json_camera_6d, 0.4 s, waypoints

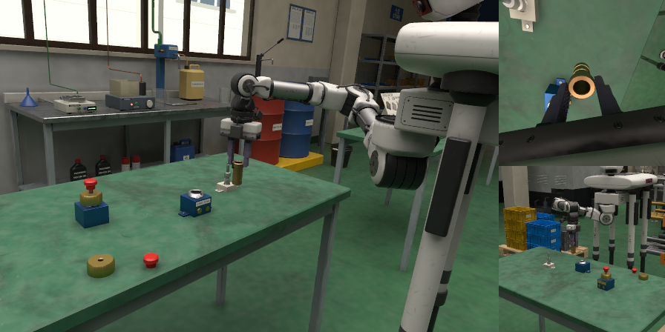R -32 -14 1115, -8 96 27, 93 17 -31, 38. Base. Camera 446, 8 -96 -28
{"arm": {"position": [-0.032, -0.014, 1.115], "rotation": [0.345, -0.229, 0.910, 0.935, 0.171, -0.312], "gripper": 0.038}, "base": [0.000, 0.000, 0.000]}

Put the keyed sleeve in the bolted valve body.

{"arm": {"position": [-0.072, -0.031, 1.091], "rotation": [-0.365, -0.286, 0.886, 0.927, -0.030, 0.373], "gripper": 0.028}, "base": [0.000, 0.000, 0.000]}
